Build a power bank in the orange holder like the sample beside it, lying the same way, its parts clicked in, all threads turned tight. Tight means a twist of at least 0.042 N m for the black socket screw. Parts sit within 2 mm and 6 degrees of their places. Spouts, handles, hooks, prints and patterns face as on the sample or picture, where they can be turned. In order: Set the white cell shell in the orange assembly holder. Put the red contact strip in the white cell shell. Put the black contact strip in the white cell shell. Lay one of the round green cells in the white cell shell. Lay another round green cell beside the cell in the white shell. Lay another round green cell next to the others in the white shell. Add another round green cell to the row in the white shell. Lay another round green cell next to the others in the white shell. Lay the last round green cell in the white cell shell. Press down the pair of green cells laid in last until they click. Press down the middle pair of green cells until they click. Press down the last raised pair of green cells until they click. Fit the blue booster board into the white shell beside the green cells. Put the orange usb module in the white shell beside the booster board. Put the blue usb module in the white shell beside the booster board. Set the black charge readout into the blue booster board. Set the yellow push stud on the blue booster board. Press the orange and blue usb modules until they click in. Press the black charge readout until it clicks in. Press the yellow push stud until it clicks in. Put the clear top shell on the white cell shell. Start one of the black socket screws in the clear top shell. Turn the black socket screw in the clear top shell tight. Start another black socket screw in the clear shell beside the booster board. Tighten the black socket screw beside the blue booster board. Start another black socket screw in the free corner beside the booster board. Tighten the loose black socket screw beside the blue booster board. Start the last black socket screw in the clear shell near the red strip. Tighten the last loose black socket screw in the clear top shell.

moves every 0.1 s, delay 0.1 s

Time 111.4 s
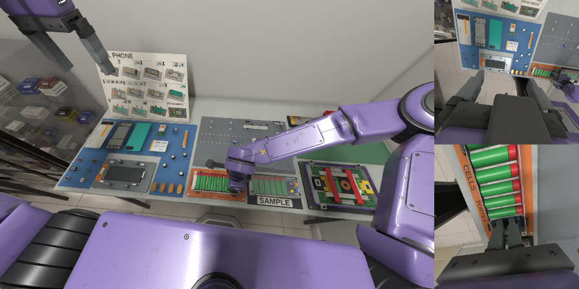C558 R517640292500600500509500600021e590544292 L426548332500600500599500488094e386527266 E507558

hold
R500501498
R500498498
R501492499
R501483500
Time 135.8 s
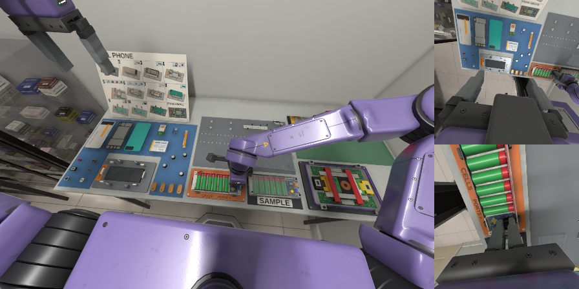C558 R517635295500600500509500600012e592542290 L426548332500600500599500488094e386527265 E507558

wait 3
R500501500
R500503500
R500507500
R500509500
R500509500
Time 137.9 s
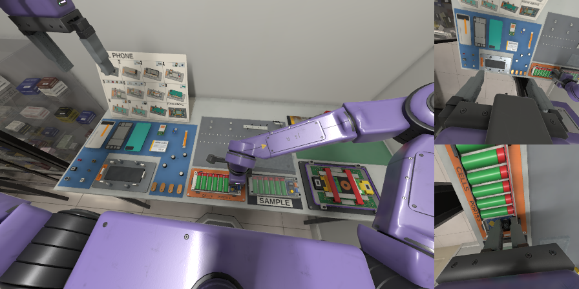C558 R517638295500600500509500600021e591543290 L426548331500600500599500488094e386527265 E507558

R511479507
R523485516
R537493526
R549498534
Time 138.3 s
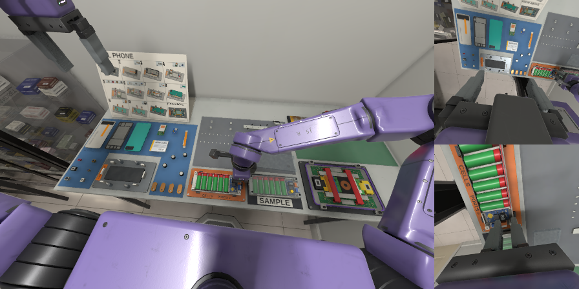C558 R523632299500600500509500600021e599541285 L426548332500600500599500488094e387527266 E507558

R555500539
R558501540
R559502541
R559502541
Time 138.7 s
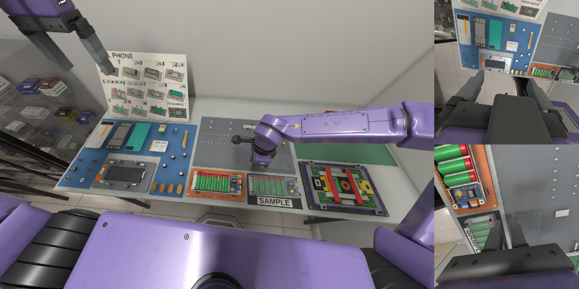C558 R542632312499600500509500600021e611543276 L426548332500600500599500488094e386527265 E507558

R559502541
R559502541
R558502540
R555502539
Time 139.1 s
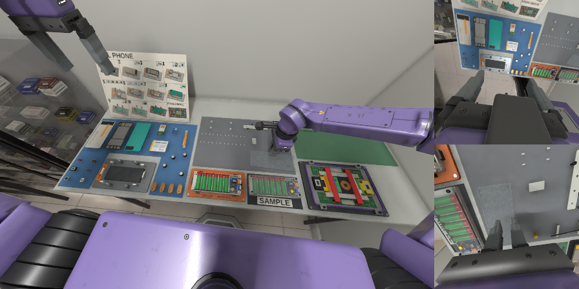C558 R563633327499600500509501600021e617546271 L426548332500600500599500488094e386527265 E507558

R547503533
R535504525
R521505515
R509505507
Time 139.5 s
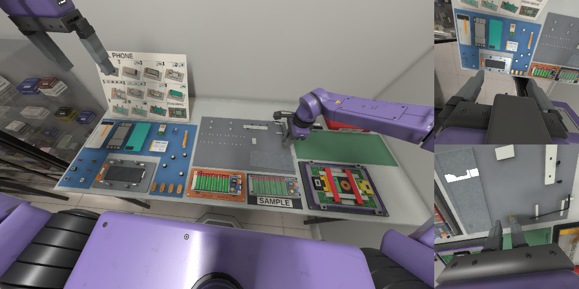C558 R578633337499600499509501600021e618548270 L426548331500600500599500488094e386527265 E507558

hold
hold
hold
hold
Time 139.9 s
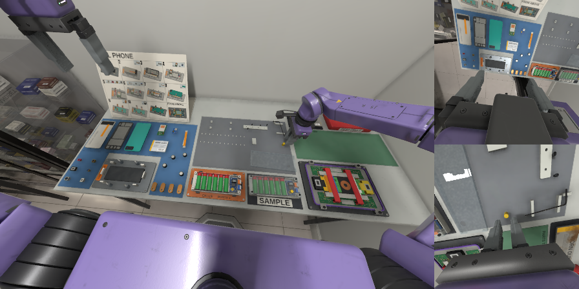C558 R580635339500600500509500600021e618548271 L426548332500600500599500488094e386527265 E507558

hold
hold
R500500500
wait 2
R499502500
R497505500
R495509501
R494511501
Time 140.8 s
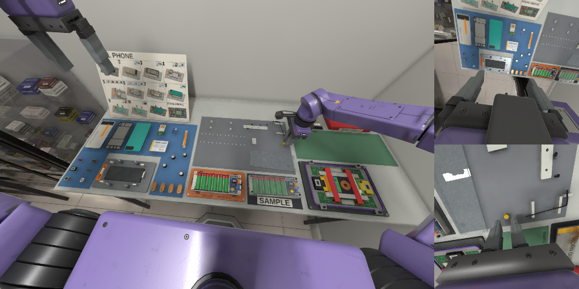C558 R579636339500600500509500600021e618549272 L426548332500600500599500488094e386527266 E507558

R496511501
R498511500
R499509500
R500506500
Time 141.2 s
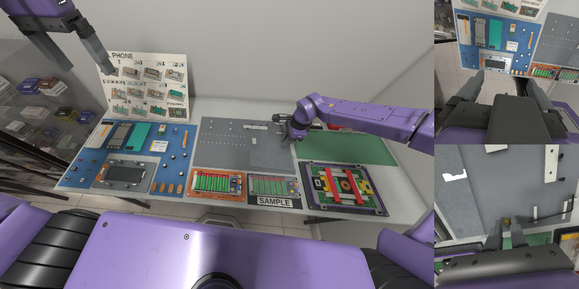C558 R578640339500600500509500600021e617550273 L426548332500600500599500488094e386527265 E507558

R500503500
hold
hold
hold
R500500500500500500479
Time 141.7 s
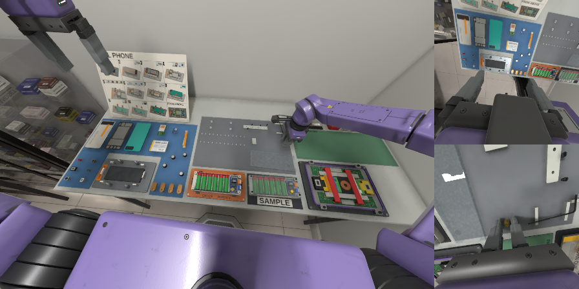C558 R578641339500600500509500600021e617551274 L426548332500600500599500488094e386527265 E507558

hold
hold
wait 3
R500497500
R500493500
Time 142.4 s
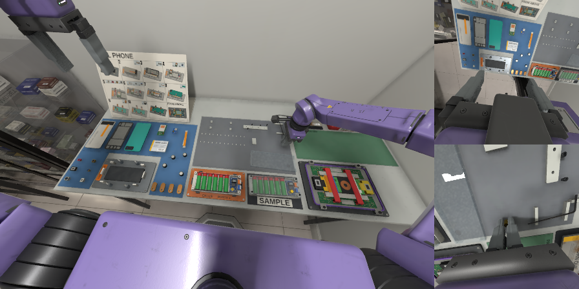C558 R578641340500600500509500600009e617551274 L426548332500600500599500488094e386527265 E507558

R500485499
R499477499
R493474494
R482479485500501500500
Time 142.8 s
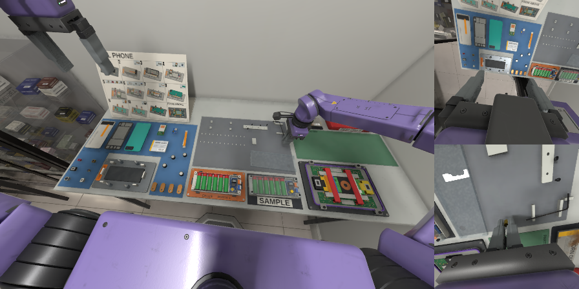C558 R578634339500600500509500600009e617548272 L426548332500600500599500488094e386527265 E507558

R468487474500502500500
R456494463500503500500
R447498456
R443500452499503500500
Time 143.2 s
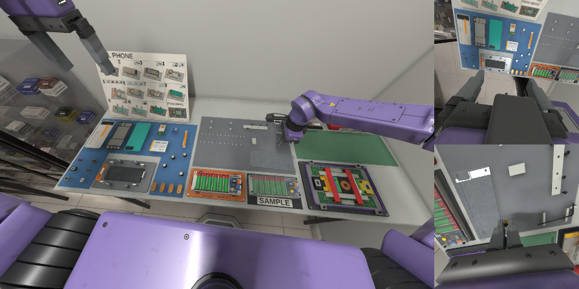C558 R563631327500600501512499599009e617544270 L426548332500600500599500488094e386527265 E507558

R442500451
R442500451499503501500
R441500451500503501500
R441500451500503501500
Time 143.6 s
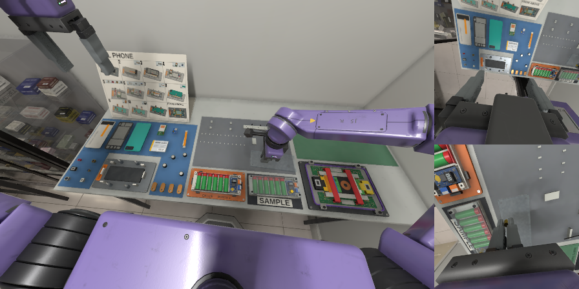C558 R543631310501600500515500599009e611541276 L426548332500600500599500488094e386527265 E507558

R442500451500503501500
R443500452499503501500
R450502458
R461505467499502501500
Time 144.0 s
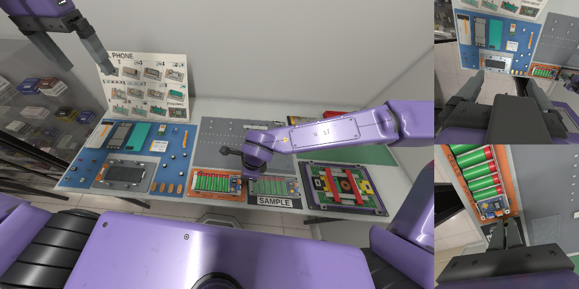C558 R523631293501600500519499598009e597539285 L426548332500600500599500488094e386527266 E507558

R474507479
R487508490
R495506497
hold
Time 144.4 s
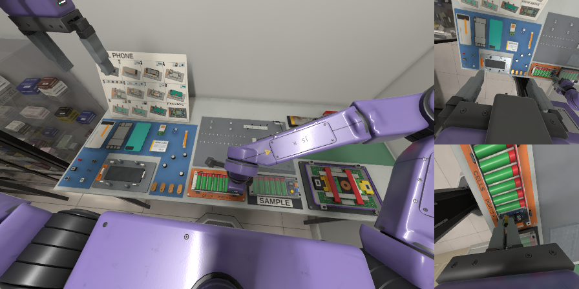C558 R516633287500600500520500598009e591541290 L426548332500600500599500488094e386527265 E507558

R500501500
hold
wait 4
R500501500
R500503499
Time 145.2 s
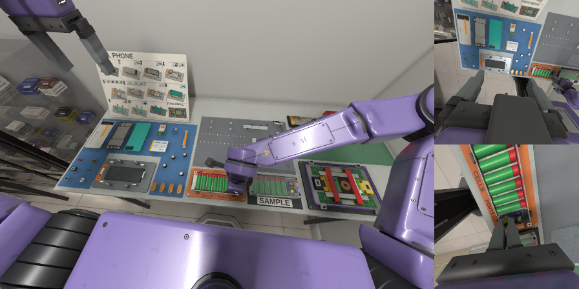C558 R516634287500600500520500598009e591541290 L426548332500600500599500488094e386527265 E507558

R500506499
R500509499
R500509500
R500507500
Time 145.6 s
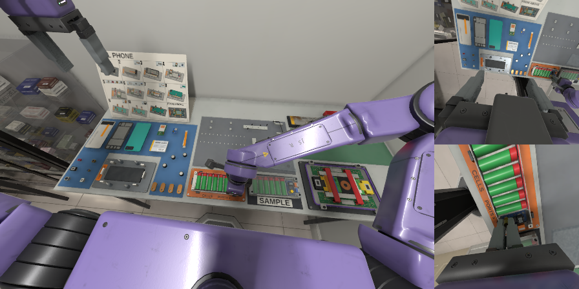C558 R516636287500600500520500598009e590542291 L426548332500600500599500488094e386527265 E507558

hold
hold
hold
R500501500500500500510
R500501500500500500509
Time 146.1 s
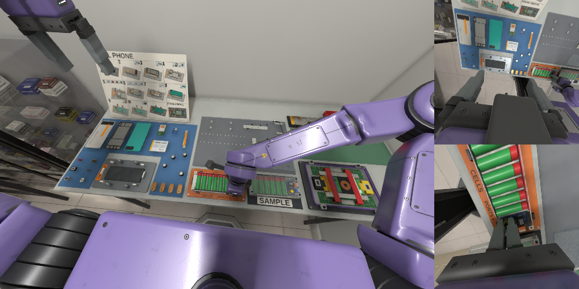C558 R516637287500600500520500598009e590543291 L426548332500600500599500488094e386527266 E507558

hold
hold
R500499500
R500496500
R501494500
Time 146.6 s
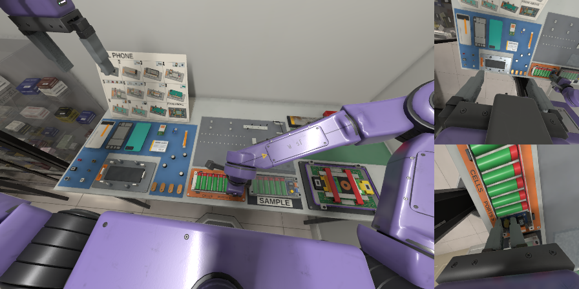C558 R516637287500600500520500598018e590543291 L426548332500600500599500488094e386527265 E507558

R505492502
R509492504
R516494508
R520497510
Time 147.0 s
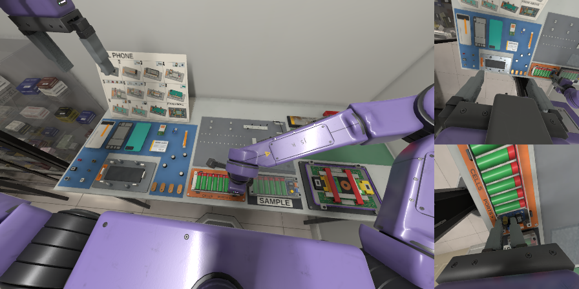C558 R518635288500600500520500598018e594541288 L426548332500600500599500488094e386527265 E507558

R519499509
R513500506
R507500503
hold
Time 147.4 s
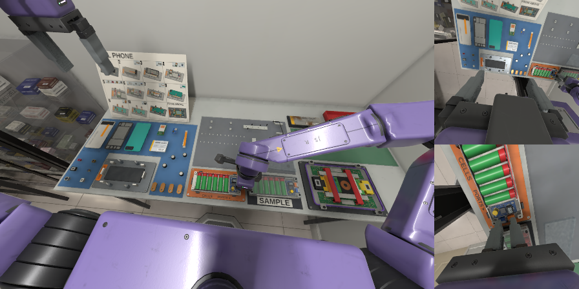C558 R524634291500600500520500598018e599541285 L426548332500600500599500488094e386527265 E507558

hold
hold
hold
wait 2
R500500500500500500482
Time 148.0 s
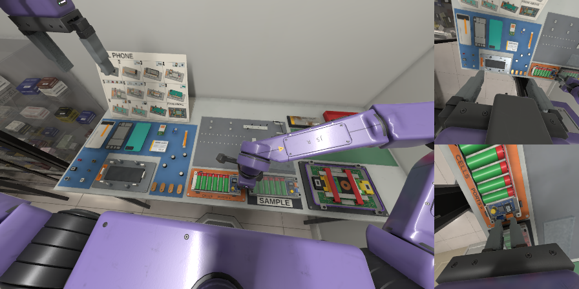C558 R524634291500600500520500598018e599541285 L426548332500600500599500488094e386527265 E507558

hold
hold
hold
R500500500500498500500
R499502499500494500500
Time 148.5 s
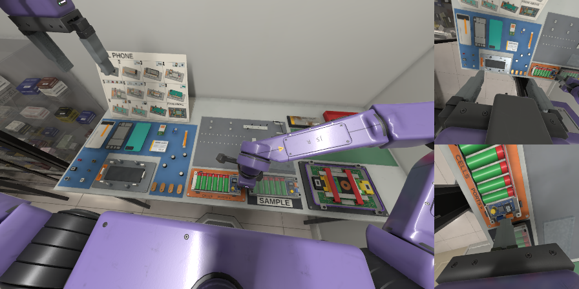C558 R524634291500600500520500598000e599541285 L426548332500600500599500488094e386527265 E507558

R499504499500491500500
R499506499500492500500
R499507499500495500500
R500510499
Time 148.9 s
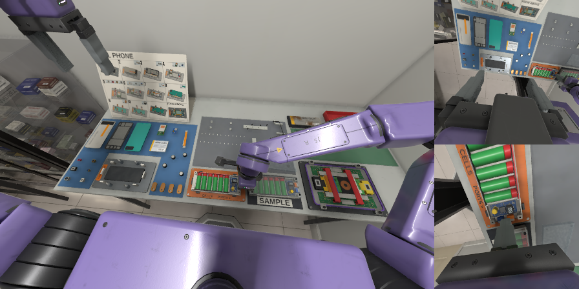C558 R524636291500600500510500599000e598542286 L426548332500600500599500488094e386527265 E507558

R500511500
R501512500
R500510500
R500511500
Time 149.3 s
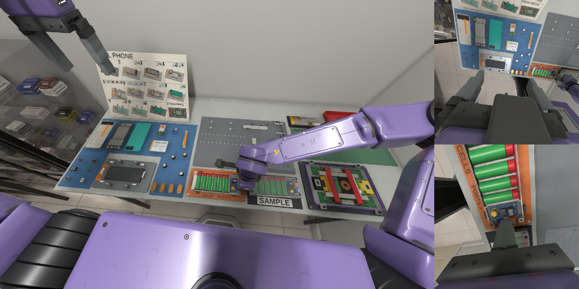C558 R524639291500600500510500600000e597543288 L426548332500600500599500488094e386527266 E507558

hold
hold
hold
R500507500
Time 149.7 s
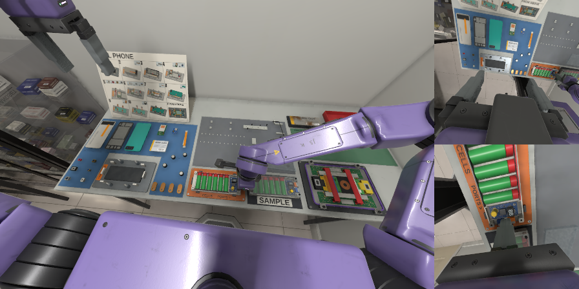C557 R524639292500600500510500600000e597543288 L426548332500600500599500488094e386527266 E507558

R500503500
R498499501
R495495503
R488495507
R483496509
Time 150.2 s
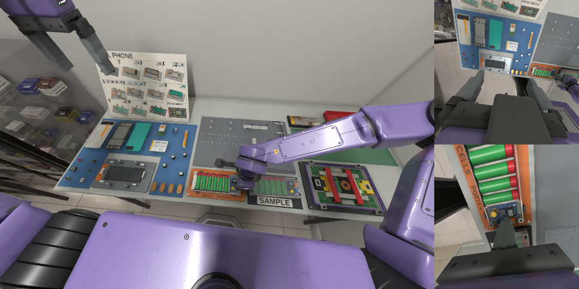C558 R523638292500600500510500600000e596542288 L426548331500600500599500488094e386527265 E507558

R483500508
R488503506
R495507503
R499508502
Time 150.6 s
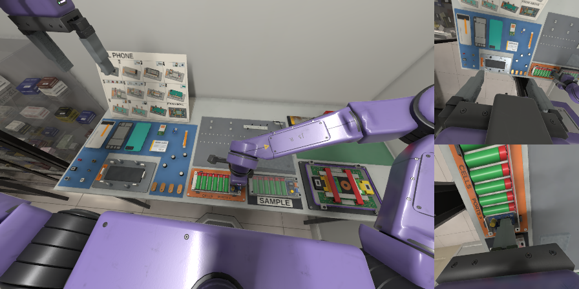C558 R518638294500600500510500600000e591543291 L426548332500600500599500488094e387527265 E507558

R500508500
R500509500
hold
hold
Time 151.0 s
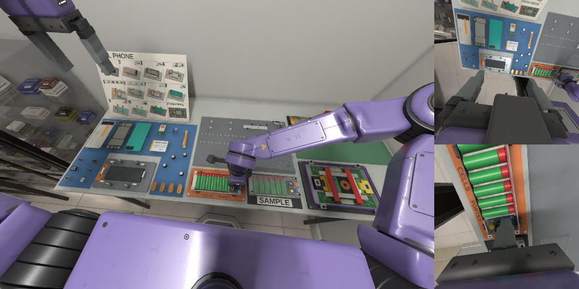C557 R517639295500600500510500600000e591544292 L426548332500600500599500488094e386527266 E507558

R500505500
R500500500
R500494499
R500488497
R498487488
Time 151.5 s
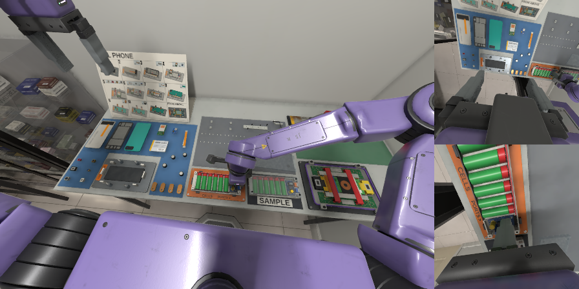C558 R517637294500600500510500600000e591543290 L426548331500600500599500488094e386527265 E507558

R496492481e497492498
R496499480
R497503485
R498507492
